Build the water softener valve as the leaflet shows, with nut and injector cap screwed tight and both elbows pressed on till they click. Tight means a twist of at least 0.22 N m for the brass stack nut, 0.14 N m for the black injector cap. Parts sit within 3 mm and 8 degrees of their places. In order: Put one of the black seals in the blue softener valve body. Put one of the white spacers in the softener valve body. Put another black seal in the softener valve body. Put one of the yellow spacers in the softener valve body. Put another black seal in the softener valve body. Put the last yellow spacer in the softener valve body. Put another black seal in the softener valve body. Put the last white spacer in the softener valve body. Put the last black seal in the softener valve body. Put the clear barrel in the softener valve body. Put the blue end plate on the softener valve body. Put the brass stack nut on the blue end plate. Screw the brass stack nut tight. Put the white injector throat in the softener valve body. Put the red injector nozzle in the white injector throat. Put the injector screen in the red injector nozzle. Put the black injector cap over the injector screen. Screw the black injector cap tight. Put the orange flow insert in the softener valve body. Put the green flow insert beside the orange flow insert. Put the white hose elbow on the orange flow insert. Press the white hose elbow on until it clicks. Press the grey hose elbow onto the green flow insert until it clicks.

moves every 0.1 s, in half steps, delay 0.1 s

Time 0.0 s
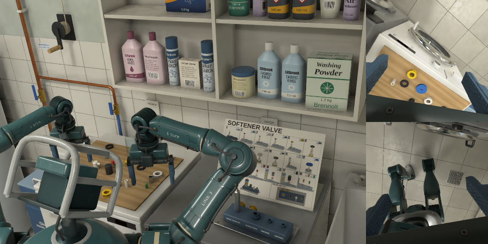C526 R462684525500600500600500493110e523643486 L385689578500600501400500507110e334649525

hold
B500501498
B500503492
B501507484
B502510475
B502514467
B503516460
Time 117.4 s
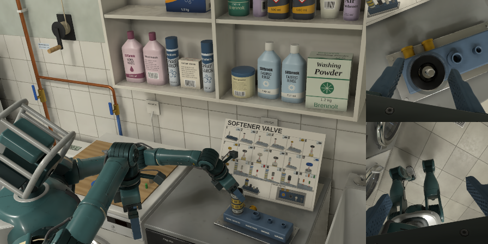C526 R451684479500600500520500402110e429642409 L531735573546587520539500408066e439700594

hold
L483478493
L461456486500500500514
L442436486500498500500
L430438495500496500500
L417446516500490500500
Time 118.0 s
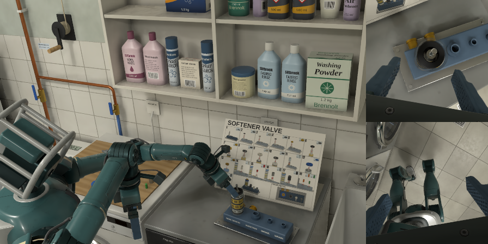C526 R451684479500600500520500402110e429642409 L522725570546586520540500408080e437698599

L408462541499484503500
L406478558499480504500
L406490565499478504500
L407498568499476503500
L406504571499476503500e433492568
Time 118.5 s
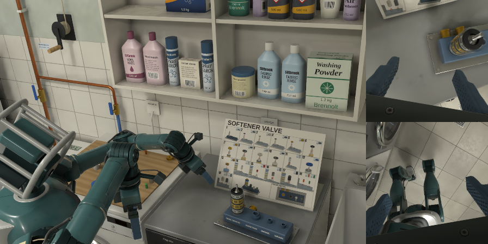C526 R451684479500600500520500402110e429642409 L499718582542587526553500415080e426697615

Re499504503 L409510572499476503500e424476567
L407514573498474505500e418480563
L406518571498474505500
L406520569499476503500
L407522568499476503500
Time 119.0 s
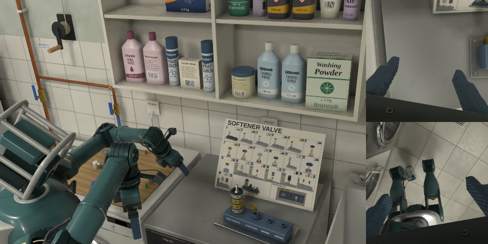C526 R451684479500600500520500402110e429643409 L476721600535588533570499429080e407694631

L407524567499474503500
L406526565499474503500
L405526563499476503500
L407528562497476503500
L406530558497476503500
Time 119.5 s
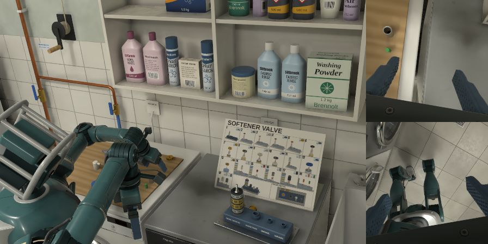C526 R451684479500600500520500402110e429643409 L451727617526588539584499446080e382696640

L407530556499476503500
L405530555499476503500
L404532553499474503500
L403534551498474501500
L403536549498476501500
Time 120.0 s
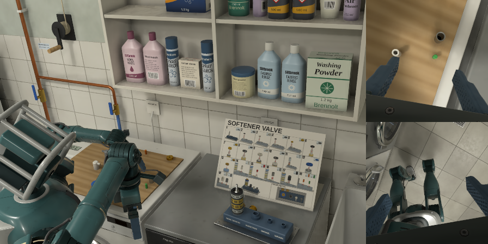C526 R451684479500600500520500402110e429643409 L427735631516589542594500466080e353693640

L402538547498478501500
L401540545498476501500
L402540541498476501500e409480447
L403542538498478501500
L406544535498478501500
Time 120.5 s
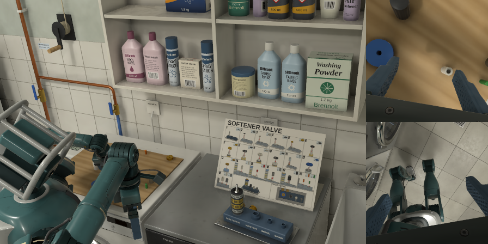C526 R451684479500600500520500402110e429643409 L402746643507590543599499486080e326686629

L413544530499480503500
L426540524500484500500
L444538515500488500500
L463534509500492500500
L482522504
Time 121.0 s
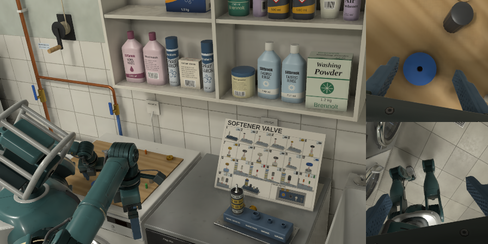C526 R451684479500600500520500402110e429643409 L383757649500590543600499500080e312682617

L494508502498498501500
hold
hold
Le497510499
Le492526496
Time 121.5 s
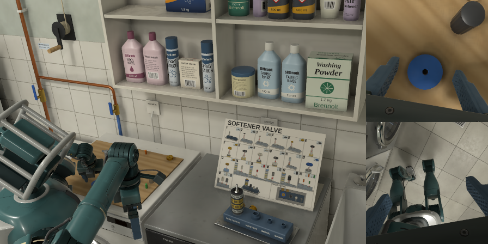C526 R451684479500600500520500402110e429643409 L381758650500591542600500502080e312681616

Le487540494
Le489548493
Le487548492
Le491550493
hold
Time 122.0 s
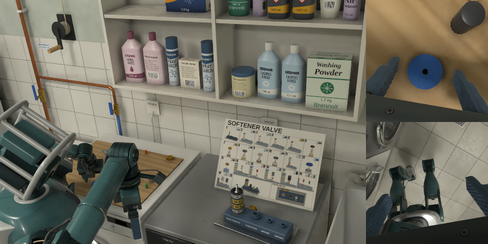C526 R451684479500600500520500402110e429643409 L381758650500591542600500502080e309691614

hold
hold
L500510500502500499500e501506502
L500520500e501506504
L500524500502500499500e505504507
L500522500e505502507
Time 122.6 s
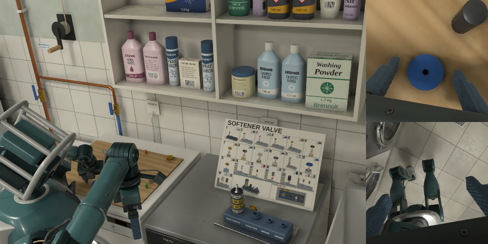C526 R451684479500600500520500402110e429643409 L381760650500590543600499502080e309695614

L500514500e504504501
L500506500
hold
L500500500500500500469
L500500500
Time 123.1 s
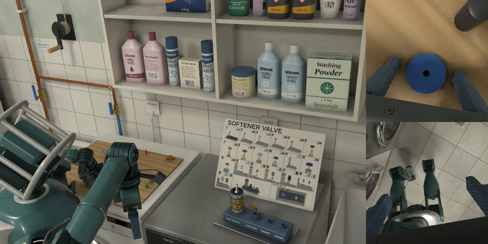C526 R451684479500600500520500402110e429643409 L381763650500590543600499502080e309696615

hold
hold
hold
hold
hold
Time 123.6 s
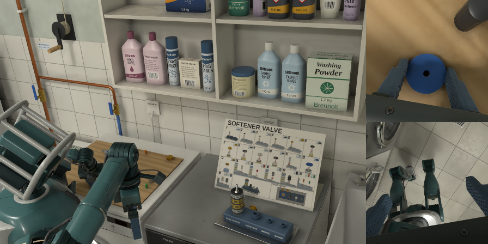C526 R451684479500600500520500402110e429643409 L381763650500590543600499502054e309696615

L500500500500500500493
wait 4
L509476497500502500500
L525452491500504500500
L555448481501512502500
L584458468501520502500
L601464460500526500500e576510565
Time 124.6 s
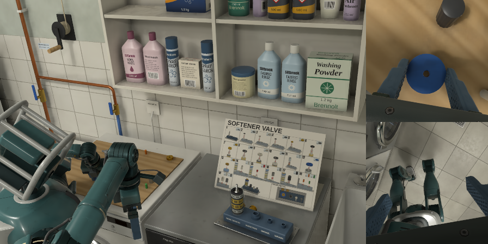C526 R451684479500600500520500402110e429643409 L389755647502590544600500496054e312695618

L604466459500526500500e585510566
L606468457499526498500e596504562
L606470457500526500500e603500557
L603472455500526500500
L604472453500526500500
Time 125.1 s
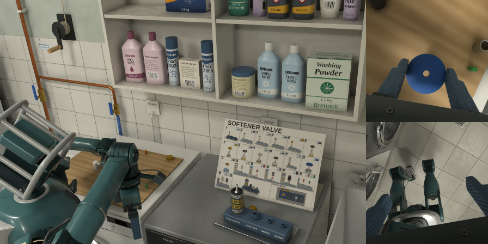C526 R451684479500600500520500402110e429643409 L416747636512590542596500473054e335696634

L604472451499526498500
L604470453499526498500
L604472451499528498500
L604474451500528500500
L601474450500526500500
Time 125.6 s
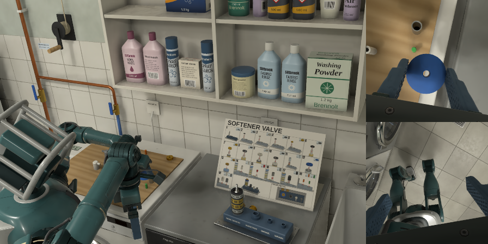C526 R451684479500600500520500402110e429643409 L443739623522590537587500451054e364694641

L601472450499526498500e598484489
L602472447499528498500e597480481
L602474447501528497500e591480476
L600476446502526499500
L600474446500526500500
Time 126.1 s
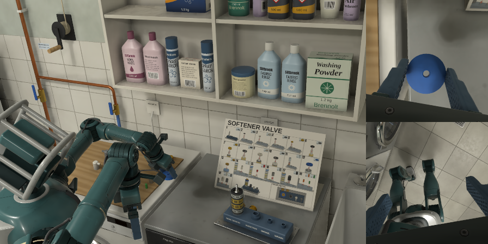C526 R451684479500600500520500402110e429643409 L470732610530590532573500431054e391690638

L601474443499526498500
L599474444499528498500
L599474444499528498500
L599476444499528498500
L600476442501526497500
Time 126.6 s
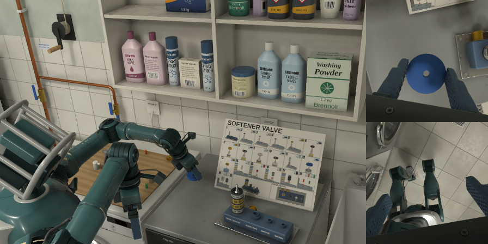C526 R451684479500600500520500402110e429643409 L496725595536590523554500416054e413687627

L598476442501526497500
L598476440499526498500
L596478441499526498500
L588482444501526497500
L578486451501522497500
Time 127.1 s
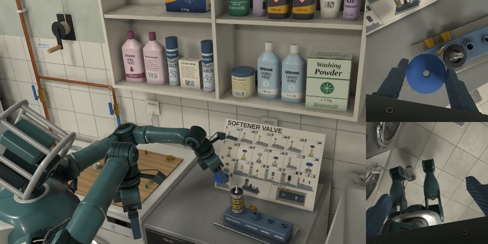C526 R451684479500600500520500402110e429643409 L521720580541590514533500406054e431684608

L560498464501516497500
L538510476499510498500
L518512490500506500500
hold
hold
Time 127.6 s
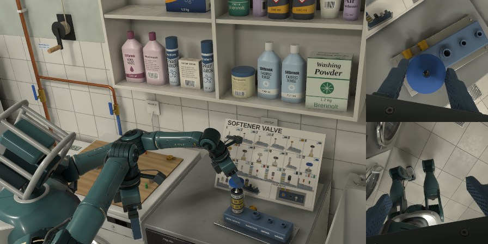C526 R451684479500600500520500402110e429643409 L532720572542590510522500402054e439685593

hold
L501502502
L501504502
L501508502
L500510500
L500512500
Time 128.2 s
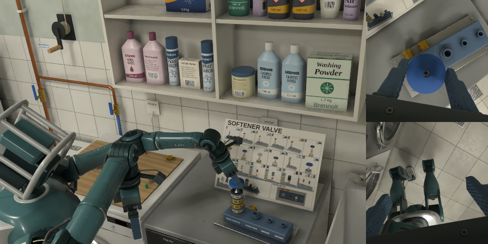C526 R451684479500600500520500402110e429643409 L532722573542590510522500403054e439685593

L500512500
L500512500
L500510500
L500510500
L500512500
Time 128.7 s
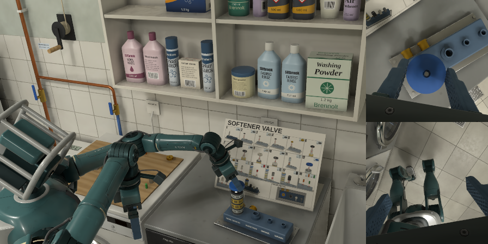C526 R451684479500600500520500402110e429643409 L532724573542590510522500403054e439686594

L500514500
L501512502
L501512502
L500512500
hold
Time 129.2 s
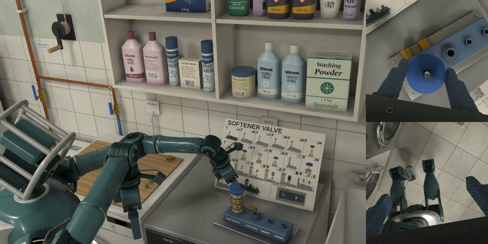C526 R451684479500600500520500402110e429643409 L532728573542590510522500403054e439688594

L500504500
hold
hold
L500504500500500500514
hold
hold
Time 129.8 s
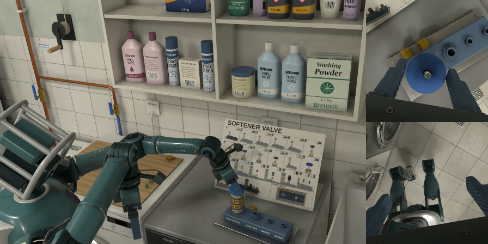C526 R451684479500600500520500402110e429643409 L532729573542590509522500403064e439689595

hold
hold
hold
L479476495
L458454496
L443448518
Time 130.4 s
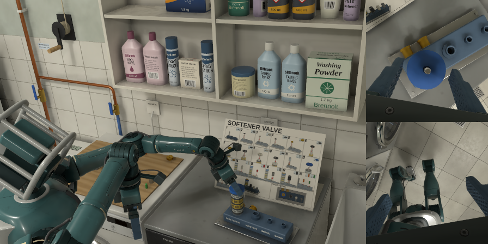C526 R451684479500600500520500402110e429643409 L529726572543590509522500402068e438688596

L439462549e457478570
L439478579
L441494597
L446504606
L450508605
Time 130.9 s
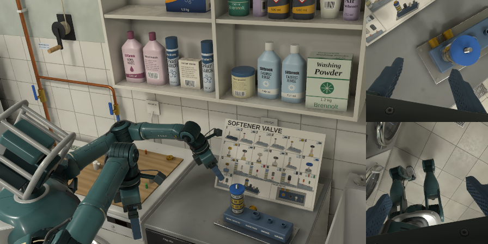C526 R451684479500600500520500402110e429643409 L514719589543590510522500403068e426684614

L454510599
L459514589
L468518571
L476520553
L488512527
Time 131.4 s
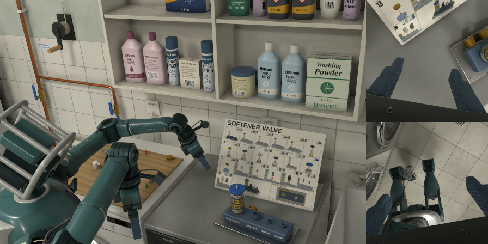C526 R451684479500600500520500402110e429643409 L504722611543590509522500402068e411688628

L495504510
L500500500
hold
B501499500
B505495500
B514488500
B524480500
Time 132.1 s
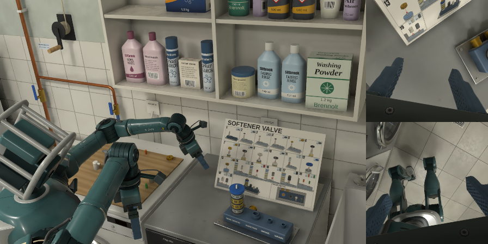C526 R452684479500600500520500402110e430643409 L503723613543590510522500403068e409689629

B532474501
B537469501
B538468500
B536470500
B531474500
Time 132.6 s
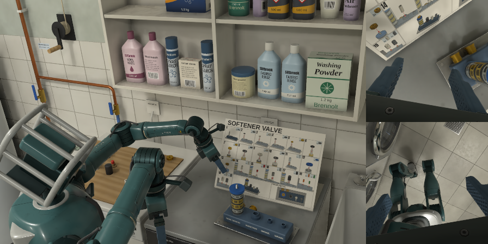C526 R470684469500600500520500402110e448643399 L522723603543590510522500403068e427689619

B523481501
B514489500
hold
hold
hold
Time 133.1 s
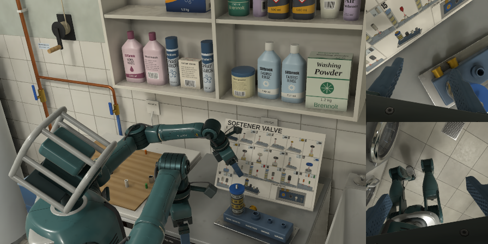C526 R483685462500600500520500402110e461643392 L534724596542590510522500403068e440689613

L500500500
hold
hold
hold
L476502521500492500500
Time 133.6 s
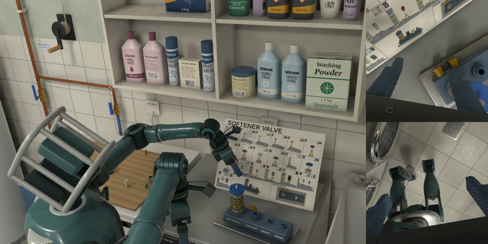C526 R482684462500600500520500402110e460643393 L533723597543590510522500403068e439689613

L452506544501482502489
L435510569499474503500
L432516583499468503500
L429520593499464503500
L431522594499464503500
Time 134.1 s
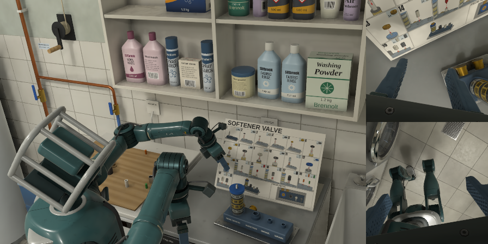C526 R482684462500600500520500402110e460643393 L520726612539590518542500409057e428690619

L431522594499464503500
L430522597499464503500
L432524596499464503500
L432524596499464503500
L433524593499464503500
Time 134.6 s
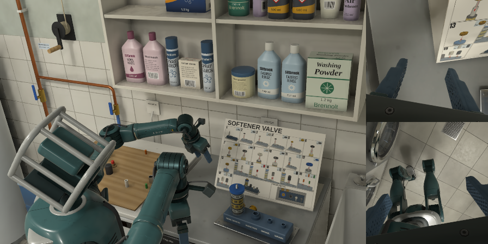C526 R482684462500600500520500402110e460643393 L502732637530591527569499427057e412693623

L432524596497464503500
L432524596497464503500
L432524596498462501500
L435526593498464501500
L436526595498464501500
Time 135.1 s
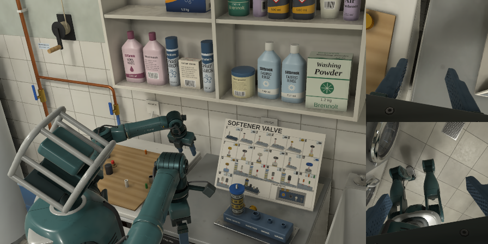C526 R482684462500600500520500402110e460643393 L484739661518593533589499454057e402695625

L434528595499464503500
L435526593499464503500
L441526584498468501500
L447524574498470501500e511498500
L459524559500476500500e513498500
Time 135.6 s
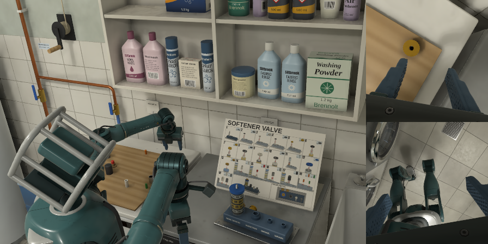C526 R482684462500600500520500402110e460643393 L468746685507594534599499483057e401696625

L471520544500482500500e515502499
L485512524e508502499
hold
L498500501
hold
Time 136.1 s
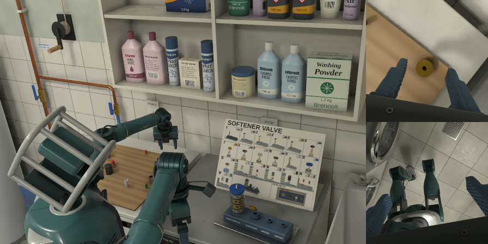C526 R482684462500600500520500402110e460643393 L462749692503594534600499493057e404696624

L500500500
hold
L502510499
L501530497
L501548497
L501552497
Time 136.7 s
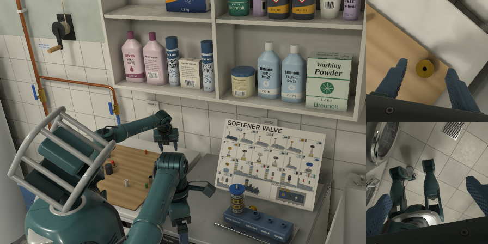C526 R482684462500600500520500402110e460643393 L462753692503594534600499493057e404696624

L500548500
L500538500502500499500
L500524500
L500510500
hold
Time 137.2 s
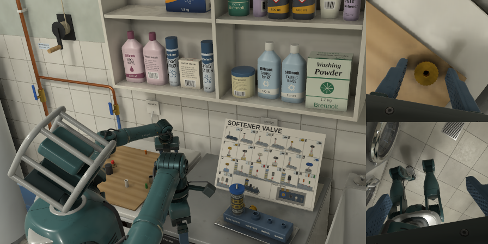C526 R482684462500600500520500402110e460643393 L463763692503594535600499493057e405699624

hold
L500500500500500500470
hold
hold
hold
hold
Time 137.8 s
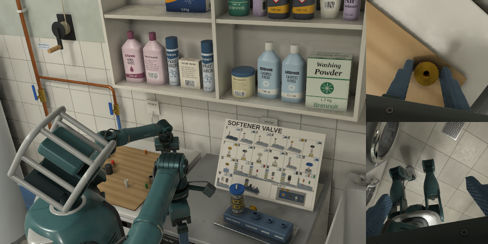C526 R482684462500600500520500402110e460643393 L463763692503594535600499493036e405699624

hold
hold
L500500500500500500494
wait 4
L504476492
L510452481500504500500
L528444454500510500500
L541450429500514500500
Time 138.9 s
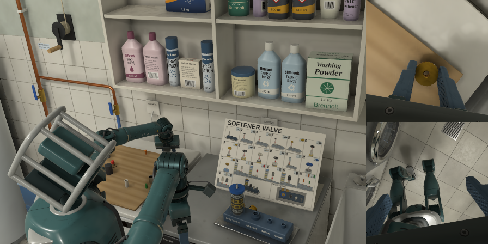C526 R482684462500600500520500402110e460643393 L464758690503594535600499492031e403698624

L552458412498516501500
L553460409498516501500
L554464407500518500500
L554464407500518500500
L554466407498518501500
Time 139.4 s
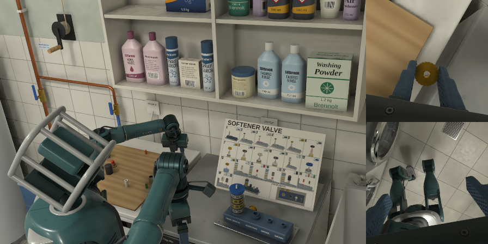C526 R482684462500600500520500402110e460643393 L476747669508594534598499478031e401696625

L556466406498518501500
Re501500502 L554468407500518500500e531488498
L554468407500518500500
L554466407500518500500
L554468407498518501500
